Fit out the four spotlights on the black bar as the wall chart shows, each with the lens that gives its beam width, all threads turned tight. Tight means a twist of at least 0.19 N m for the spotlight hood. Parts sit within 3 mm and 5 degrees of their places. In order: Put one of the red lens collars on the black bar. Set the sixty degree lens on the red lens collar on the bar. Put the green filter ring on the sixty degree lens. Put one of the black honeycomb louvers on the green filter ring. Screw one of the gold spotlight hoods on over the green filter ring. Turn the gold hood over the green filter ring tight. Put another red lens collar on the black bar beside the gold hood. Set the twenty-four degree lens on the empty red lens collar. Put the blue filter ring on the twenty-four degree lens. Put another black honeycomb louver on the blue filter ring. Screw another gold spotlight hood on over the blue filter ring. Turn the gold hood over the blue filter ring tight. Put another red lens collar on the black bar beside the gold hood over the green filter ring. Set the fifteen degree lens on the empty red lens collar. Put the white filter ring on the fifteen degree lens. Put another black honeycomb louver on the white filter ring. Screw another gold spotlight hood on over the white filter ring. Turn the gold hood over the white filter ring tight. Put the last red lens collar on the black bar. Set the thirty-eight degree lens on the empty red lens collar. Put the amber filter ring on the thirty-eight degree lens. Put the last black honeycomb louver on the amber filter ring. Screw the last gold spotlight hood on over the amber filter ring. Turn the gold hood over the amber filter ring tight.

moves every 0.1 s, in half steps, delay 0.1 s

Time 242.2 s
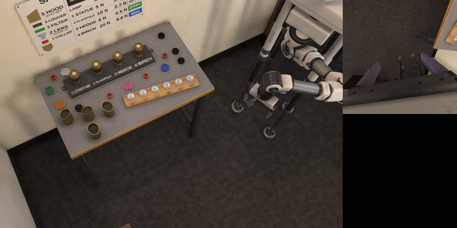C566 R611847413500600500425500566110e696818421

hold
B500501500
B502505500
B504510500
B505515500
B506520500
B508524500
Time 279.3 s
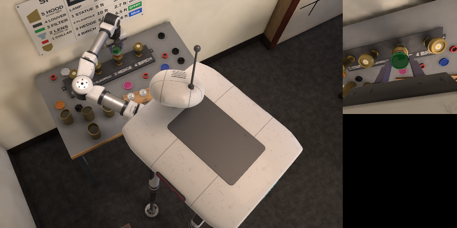C566 R448894518500600500587500549048e422840432

R500516500
R500510500
R500506500
hold
hold
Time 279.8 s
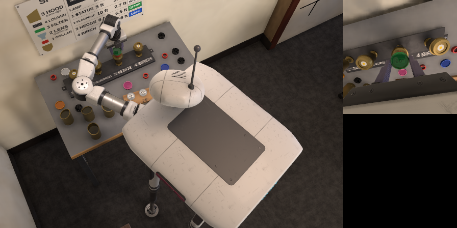C566 R448897518500600500587500549048e422842432

hold
hold
R500500500
hold
hold
hold
R500500500500500500512
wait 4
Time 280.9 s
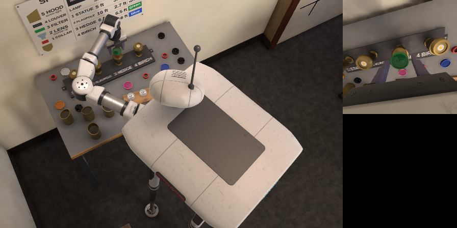C566 R448897518500600500587500549060e422842432

hold
hold
hold
R499500498
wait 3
R500488500
R505472502
R525454507
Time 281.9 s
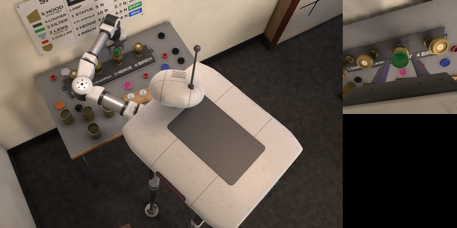C566 R448895518500600500587500549060e422841432

R548446512
R581470523
R606506532
R618530534498502501500
R618536534
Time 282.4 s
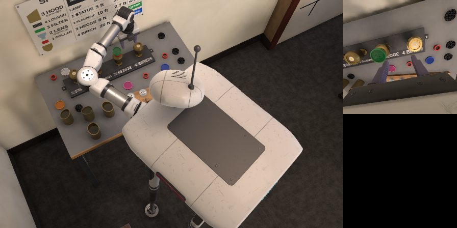C566 R467889524500600500587500549060e427837441

R618538534
R618538534
R618538534502502499500
R618536534
R620538533
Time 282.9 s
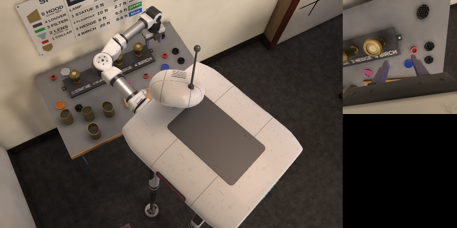C566 R499899533500600500588500547060e442840461

R615542533
R603552529
R583564524500502500500
R552570515
R525566507
